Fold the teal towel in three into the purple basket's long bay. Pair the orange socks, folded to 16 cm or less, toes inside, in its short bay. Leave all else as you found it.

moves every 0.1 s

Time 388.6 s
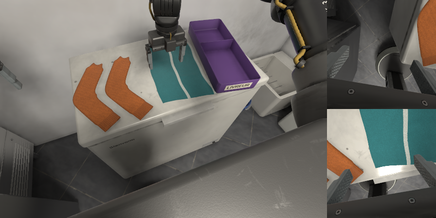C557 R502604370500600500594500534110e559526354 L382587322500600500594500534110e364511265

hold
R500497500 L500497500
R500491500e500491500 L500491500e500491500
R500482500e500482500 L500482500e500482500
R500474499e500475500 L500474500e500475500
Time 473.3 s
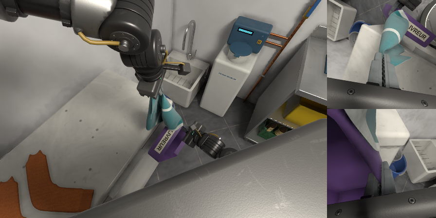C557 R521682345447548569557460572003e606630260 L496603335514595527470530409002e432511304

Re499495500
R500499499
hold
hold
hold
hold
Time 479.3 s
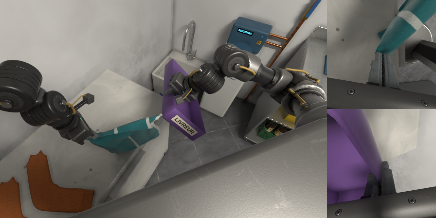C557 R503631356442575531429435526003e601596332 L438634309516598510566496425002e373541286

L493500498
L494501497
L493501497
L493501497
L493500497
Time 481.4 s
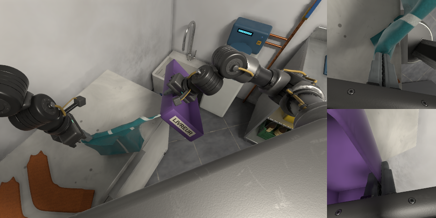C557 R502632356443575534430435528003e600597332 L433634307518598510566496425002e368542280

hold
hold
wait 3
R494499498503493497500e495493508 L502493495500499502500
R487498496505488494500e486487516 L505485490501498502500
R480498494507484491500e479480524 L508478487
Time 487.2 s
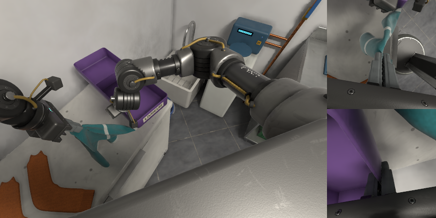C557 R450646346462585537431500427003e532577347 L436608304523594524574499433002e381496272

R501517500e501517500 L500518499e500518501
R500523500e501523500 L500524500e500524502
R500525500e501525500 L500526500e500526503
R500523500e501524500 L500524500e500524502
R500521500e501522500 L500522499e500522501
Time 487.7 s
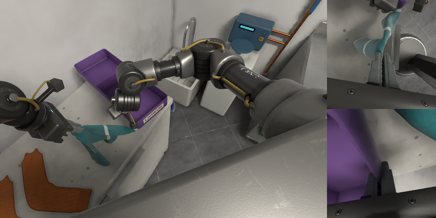C557 R450648346461585537431500427003e532578347 L436610304523594524574499433002e381497273

R500518500e500520500 L501520499e500520500
R500518500e500520501 L501520499e500521500
R500519500e500520501 L500520499e500521499
R500519500e500521501 L500520499e500521499
R500519500e500521501 L500520499e500520499
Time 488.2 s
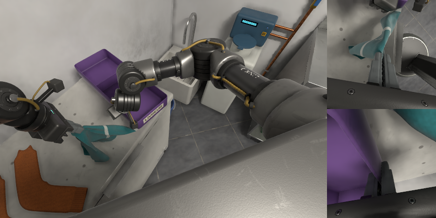C557 R450648346461585537431500427003e532578347 L436610304523594524574499433002e381497273

R500519500e500521500 L501521499e501521500
R500520500e500521501 L500521499e501521500
R501516500e500519501 L500517500e501518497
R501509500e499513502 L500510500e501512495
R500502500503500501500
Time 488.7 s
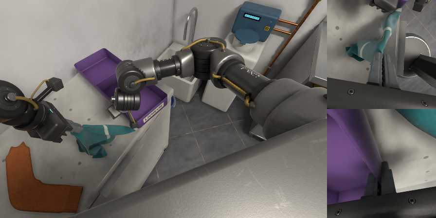C557 R450646346462585537431500427003e532577347 L436608304523594524574499433002e381496272

hold
hold
hold
hold
R500503500 L500502500
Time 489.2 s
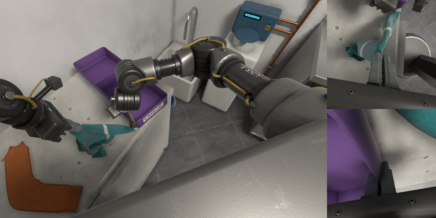C557 R450646346461584538431501427003e532577347 L436608304523594524574499433002e381496272

R500507500 L500504500e495510503
R501510500 L500505499e492513503
R501510500 L500505500e492514503
R500510500 L500505499e494513503
R500509500 L501505500e494511503
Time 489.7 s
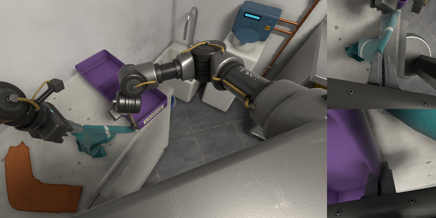C557 R450651346461584538431501427003e533580346 L436610304523594524574499433002e378501273

L501503499
R501501500
R501500500502500500500
hold
hold
hold
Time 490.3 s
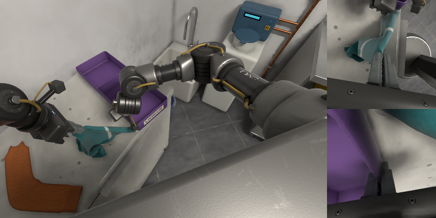C557 R450652346461584537431501427003e533581346 L436611304523594524574499433002e377502274

hold
R500500500502500501529
R500501501500500500500
hold
hold
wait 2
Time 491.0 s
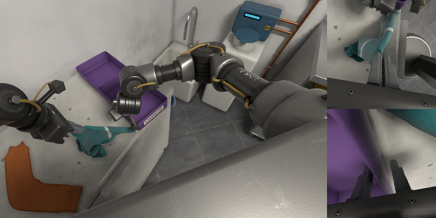C557 R450652347461584537431501427032e533581346 L436611304523594524574499433002e377502274

hold
hold
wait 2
R505490495
R511478489
R515466485500501501500e499476508
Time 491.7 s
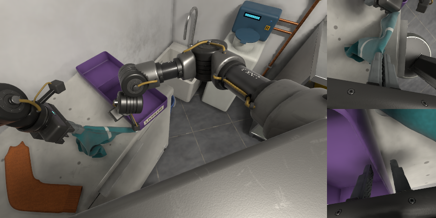C557 R452647344461584537431500427032e534579347 L436611304523594524574499433002e377502274

R518464483498503501500e495459511 Le496506500
R518471487494507502500e497455511
R516481492489511502500e502462509
R513491497486514503500e508474507
R512495499485515503500e512485506
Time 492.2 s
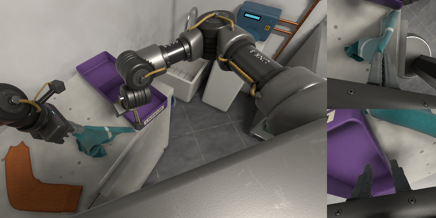C557 R460636340462587531421488440032e534562352 L436611304523594524574499433002e376504274

R512497498486515503500e512488505
R511497499486515502500e512487505
R510497499486515502500e514490505
R510497499486515502500e514495503
R510498498487515501500
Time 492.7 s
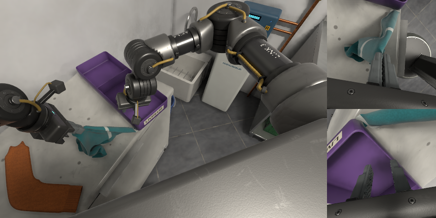C557 R465635339465592519410473466032e541558354 L436611304523594524574499433002e376504274

R510498498487515501500
R510497499487515501500
R511497499486515500500 Le496506500
R510498499487515500500 L500499502500501500500
R510499499487515499500 L501498504e495509500
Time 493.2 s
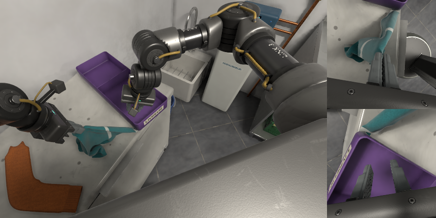C557 R470634338468594507405468497032e547558355 L436611305523594524573499432002e375505274

R510500499487516499500 L501497507500502500500e497507500
R511500499487516498500 L503496508500502500500e497507501
R511501498487516498500 L503497509500502500500e499505502
R510501498488516498500 L503497508499502500500e498505502
R510501498488516497500 L502497508499503501500e499506503
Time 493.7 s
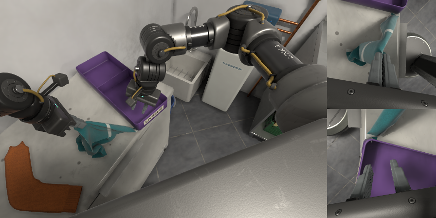C557 R475634338471596495408474529032e552560355 L437609309524595522571499430002e373508274

R510501499488515497500 L502495508e499505502
R510500499488515496500e508497501 L502495508500502500500e501502502
R510500499488516496500e507493501 L503496508500502500500
R510500498488516495500e506492501 L503496509500503500500
R510503498488515495500 L503496509500503500500
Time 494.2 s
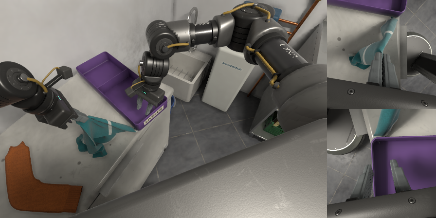C557 R480635337475595482418489556032e556559356 L439607313524595521568499426002e374509276

R508510496489514495500 L505494514500504500500
R504519494490513496500 L506492519499506500500
R498531491494509497500 L508492524499507500500
R493537490 L510492526499508500500
R492535490 L509493523500507500500
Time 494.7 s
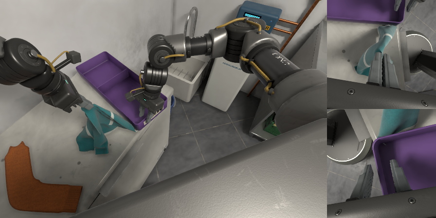C557 R479647333477594476427500569032e555567354 L442604323526595516559497420002e378508279

R493527493500500500500 L506494517500505500500
R496515496 L503497508500503500500
L502498503
hold
hold
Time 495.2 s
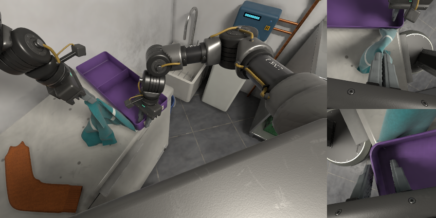C557 R478653332477594475427500569032e553572353 L444603327527595515556497417002e381508282

hold
hold
hold
hold
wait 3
R500500500500500500468
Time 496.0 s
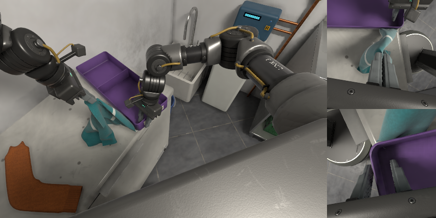C557 R478653332477594475427500569032e553572353 L444603327527595515556497417002e381508281

hold
hold
hold
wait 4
L499499500
L498497500
